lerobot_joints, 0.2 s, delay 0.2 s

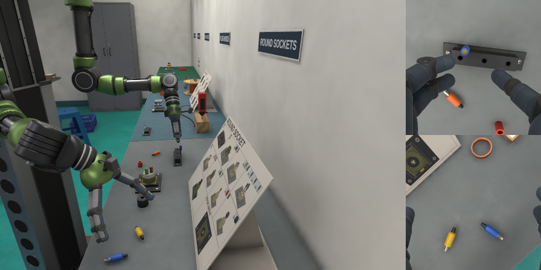R joints 26 -13 105 51 -72 62, 491 -307 147, 55 -12 -83, -30 -95 -6, 126, tips 0 -75 146, 12 74 147, -12 74 147. L joints 19 -12 103 38 -86 89, 410 272 101, 7 7 -99, 37 -93 -4, 38, tips 0 28 145, 12 -28 146, -12 -27 146. Torso joints 788. Base. Camera 777 -728 531, -23 90 -37, 97 24 0
{"right_j1.pos": 25.8, "right_j2.pos": -13.2, "right_j3.pos": 104.7, "right_j4.pos": 51.0, "right_j5.pos": -71.8, "right_j6.pos": 61.8, "right_grip.pos": 100, "right_thumb_x.pos": 0.0, "right_thumb_y.pos": -74.9, "right_thumb_z.pos": 145.6, "right_index_x.pos": 11.5, "right_index_y.pos": 73.6, "right_index_z.pos": 146.7, "right_middle_x.pos": -11.5, "right_middle_y.pos": 73.6, "right_middle_z.pos": 146.7, "left_j1.pos": 19.3, "left_j2.pos": -11.8, "left_j3.pos": 103.3, "left_j4.pos": 37.6, "left_j5.pos": -85.5, "left_j6.pos": 89.1, "left_grip.pos": 31, "left_thumb_x.pos": 0.0, "left_thumb_y.pos": 28.2, "left_thumb_z.pos": 145.2, "left_index_x.pos": 11.5, "left_index_y.pos": -27.5, "left_index_z.pos": 146.4, "left_middle_x.pos": -11.5, "left_middle_y.pos": -27.2, "left_middle_z.pos": 146.4, "t1.pos": 788.1, "forward.pos": 0.0, "left.pos": 0.0, "turn_left.pos": 0.0}

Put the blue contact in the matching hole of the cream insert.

{"right_j1.pos": 25.8, "right_j2.pos": -13.3, "right_j3.pos": 104.7, "right_j4.pos": 51.0, "right_j5.pos": -71.8, "right_j6.pos": 61.8, "right_grip.pos": 100, "right_thumb_x.pos": 0.0, "right_thumb_y.pos": -74.8, "right_thumb_z.pos": 145.6, "right_index_x.pos": 11.5, "right_index_y.pos": 73.6, "right_index_z.pos": 146.8, "right_middle_x.pos": -11.5, "right_middle_y.pos": 73.6, "right_middle_z.pos": 146.8, "left_j1.pos": 19.2, "left_j2.pos": -8.9, "left_j3.pos": 97.8, "left_j4.pos": 34.3, "left_j5.pos": -86.0, "left_j6.pos": 88.1, "left_grip.pos": 31, "left_thumb_x.pos": 0.0, "left_thumb_y.pos": 28.4, "left_thumb_z.pos": 145.1, "left_index_x.pos": 11.5, "left_index_y.pos": -27.6, "left_index_z.pos": 146.4, "left_middle_x.pos": -11.5, "left_middle_y.pos": -27.3, "left_middle_z.pos": 146.4, "t1.pos": 788.2, "forward.pos": -0.1, "left.pos": -0.1, "turn_left.pos": 0.0}
